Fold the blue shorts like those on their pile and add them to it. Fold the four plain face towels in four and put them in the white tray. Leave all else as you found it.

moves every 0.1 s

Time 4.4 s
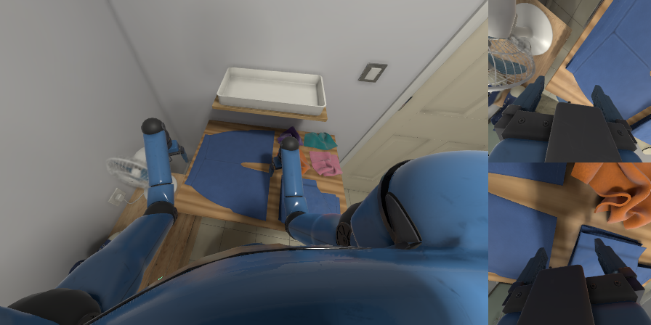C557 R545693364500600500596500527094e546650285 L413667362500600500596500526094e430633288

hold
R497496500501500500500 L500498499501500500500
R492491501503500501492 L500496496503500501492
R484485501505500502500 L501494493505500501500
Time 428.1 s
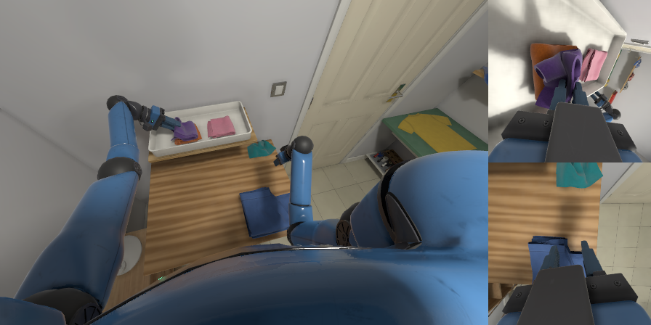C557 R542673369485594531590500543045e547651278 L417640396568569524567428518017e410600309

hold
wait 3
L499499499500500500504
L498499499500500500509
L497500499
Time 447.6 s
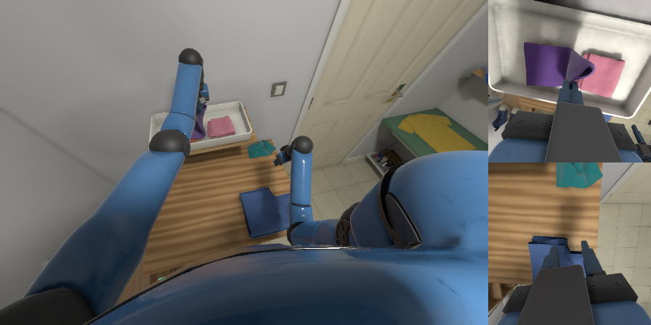C557 R542673369485594531590500543045e548651278 L444625404489599510596508526004e448585321

L489500497502500491500
L489500496502500490500
L488500496502500489500
L489500497502500489500
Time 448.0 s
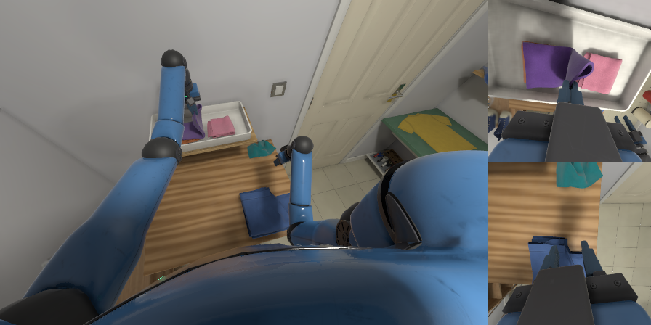C557 R542673369485594531590500543045e547651278 L439625403504599514596492526004e440591319

L489500497501500490500
L489500497501500490500
L490500497502500490500
L490501496502500490500
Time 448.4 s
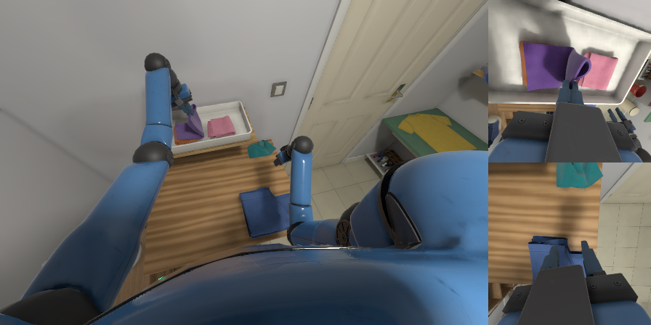C557 R542673368485594531590500543045e547651278 L434626402519597516594478526004e433594318

L490502496502500490500
L490503497502500489500
L490505497502500489500
L490507497502500490500
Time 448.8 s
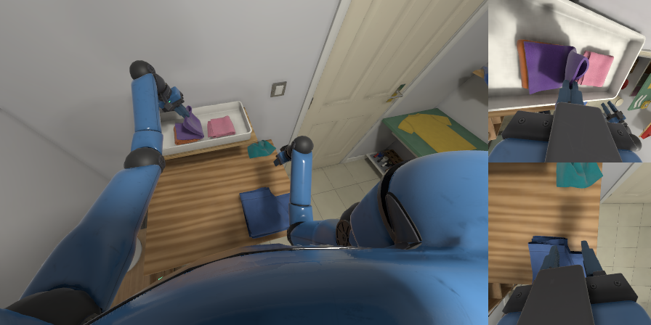C557 R542673369485594531590500543045e548651278 L430628400534592519589462525004e426598315

L490507497502501490500
L490507497502501490500
L490509497502500490500
L491509497502500490500
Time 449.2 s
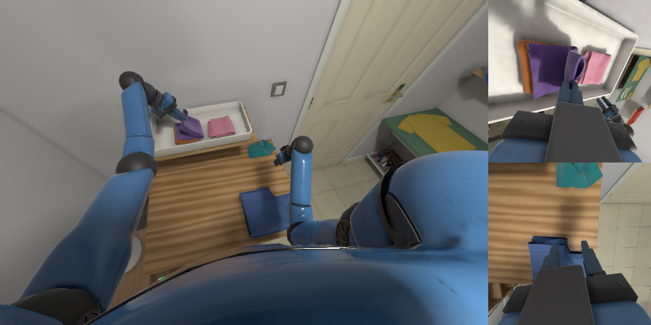C557 R542673368485594531590500543045e547651278 L426632399547586521583449523004e420600312

L490509497502500490500
L489510496502501490500
L489511496502501490500
L490512497501500491500
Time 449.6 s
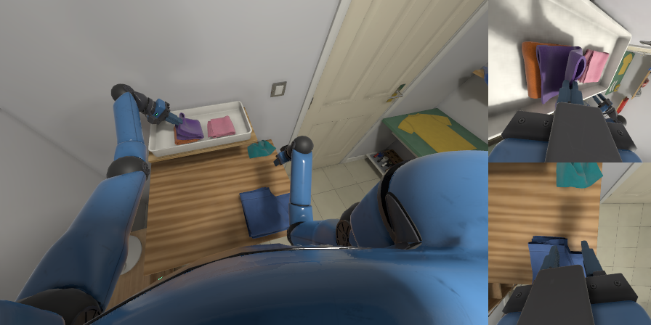C557 R542673369485594531590500543045e548651278 L421636397560577523574436520004e415601310

L491511497501500492500
L492510497502500493500
L494509498502500494500
L495507498501500496500
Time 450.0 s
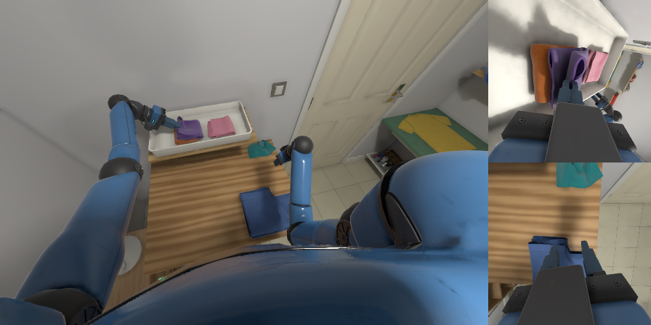C557 R542673368485594531590500543045e548651278 L418641396567570525568429519004e411601309

L497504498500500497500
hold
hold
L500500500
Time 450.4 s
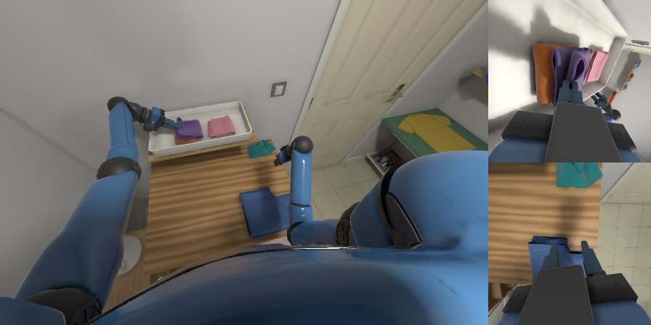C557 R542673368485594531590500543045e548651278 L417642396568569524566428519004e409600309

hold
hold
L498500499
L497500499500501500510
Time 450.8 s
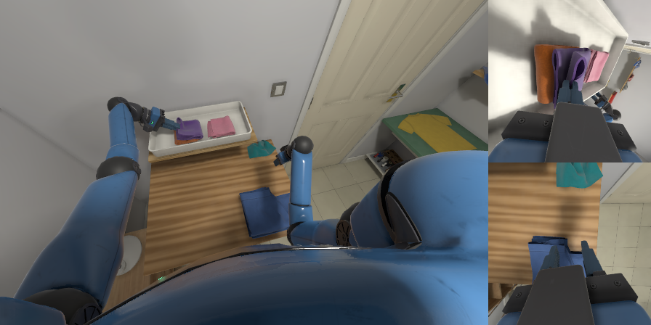C557 R542673369485594531590500543045e547651278 L417642396568569524567428519004e409600309

L498499499500501500508
hold
hold
L500499500500500500505
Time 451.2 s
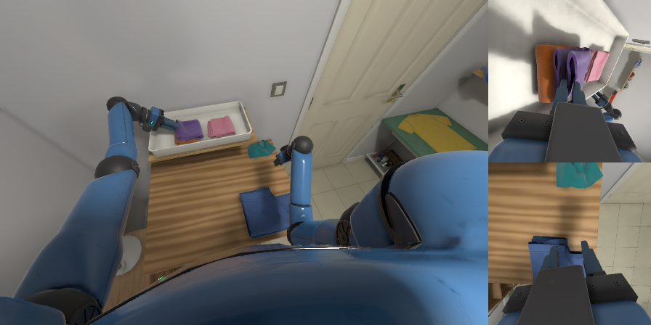C557 R542673369485594531590500543045e548651278 L416642396568569524567428519012e409599309

hold
hold
hold
hold
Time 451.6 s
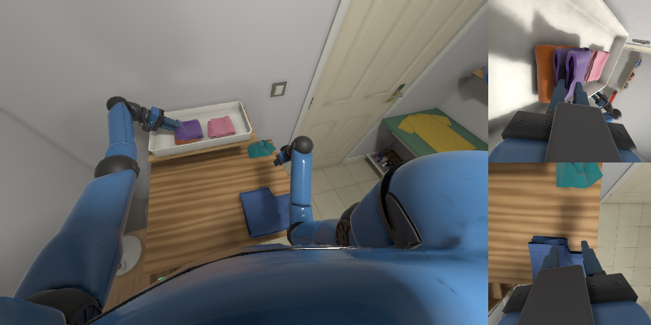C557 R542673369485594531590500543045e548651278 L416642396568569524567428519020e409599309

hold
hold
hold
L500499499
L499498499
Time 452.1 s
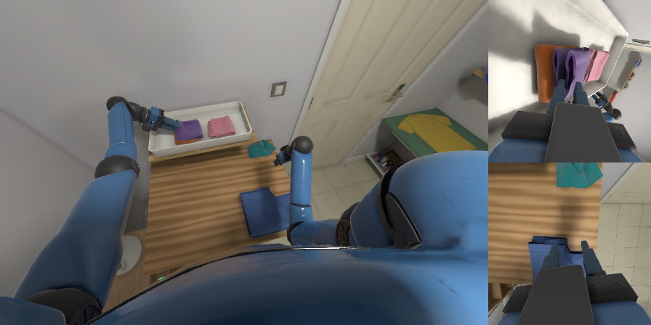C557 R542673369485594531590500543045e547651278 L416641396568569524567428518020e409599309

L498497499
L497496499
L496494498500500500503
L495493498
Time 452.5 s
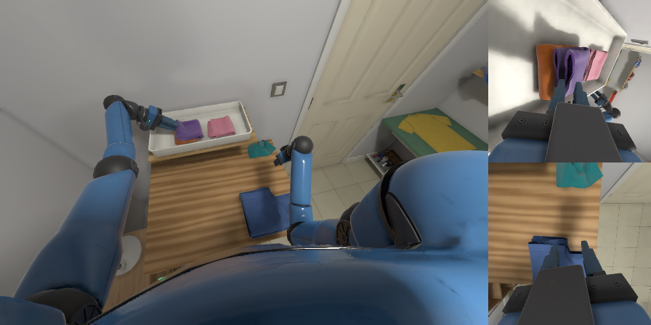C557 R542673368485594531590500543045e548651278 L415640395568569524567428519020e408599309

L494493497500500500504
L494491497
L494491497
L493492498
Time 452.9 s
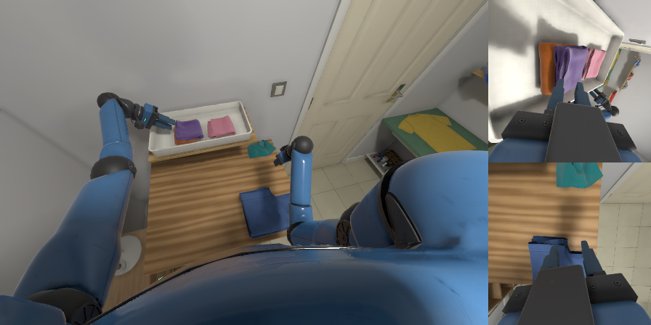C557 R542673369485594531590500543045e548651278 L412636394568569524567428519024e407598308

L493492498500500500504
L493492498
L493492498
L494492498
